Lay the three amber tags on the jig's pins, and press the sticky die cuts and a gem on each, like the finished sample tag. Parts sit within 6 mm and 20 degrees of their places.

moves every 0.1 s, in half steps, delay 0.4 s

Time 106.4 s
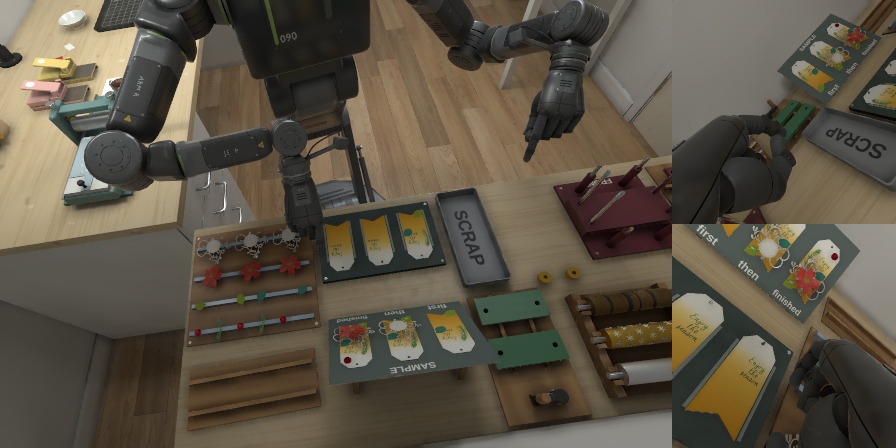C560 R473676347501600500511500401030t515516607i516578608m506544574r490540566l479539559e394617352 L592648376491596474529528592000t533422594i529390622m506460564r490462559l478462555e577652466

R465520503501518502500
R483516502501508502500
hold
hold
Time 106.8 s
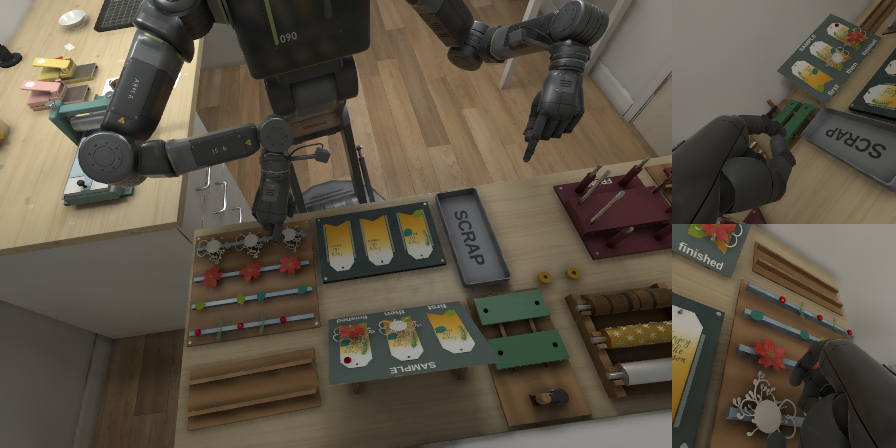C560 R455677348500600498473498404030t515516607i516578608m506544574r490540566l479539559e386621357 L591648377491596474529528592000t533422594i529390622m506460564r490462559l478462555e577652466

hold
R499500498
hold
R504508495
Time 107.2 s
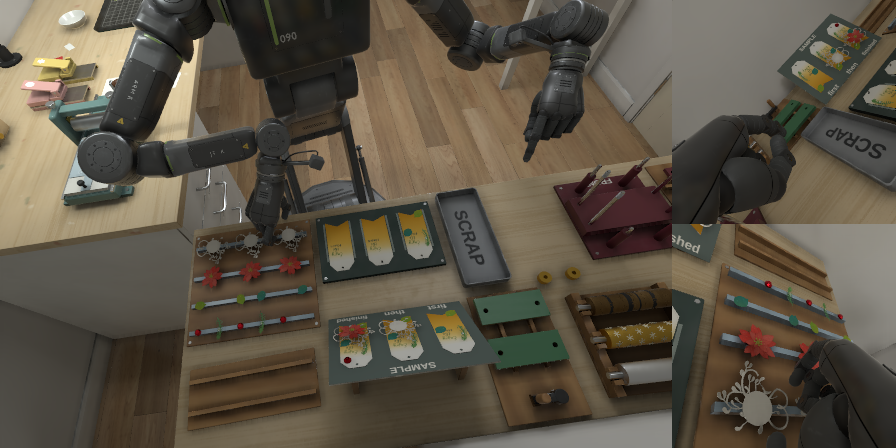C560 R452680349499600498467498405030t515516607i516578608m506544574r490540566l479539559e384623359 L591648376491596474529528592000t533422594i529390622m506460564r490462559l478462555e577652466

R513524491498500501500e520508494
R516532491e522510495
R511524494
R502514499
R497510499
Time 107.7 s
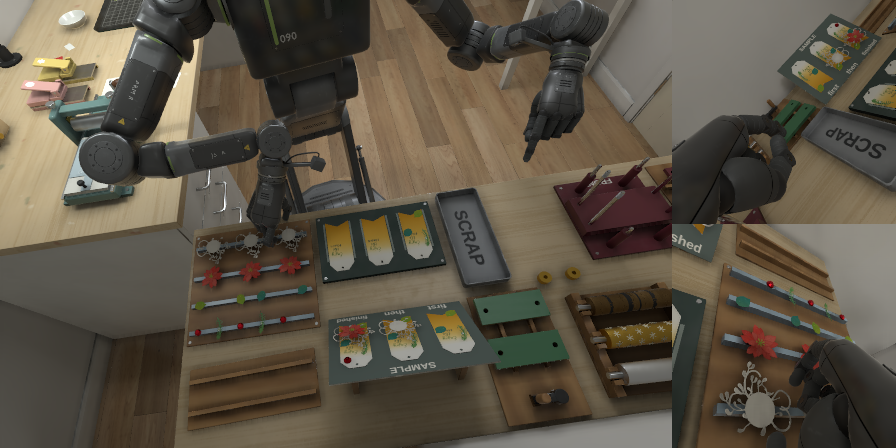C560 R453681348499600498468498405030t515516607i516578608m506544574r490540566l479539559e385623359 L591648377491596474529528592000t533422594i529390622m506460564r490462559l478462555e577652466

hold
hold
hold
Rt501504499i501495500
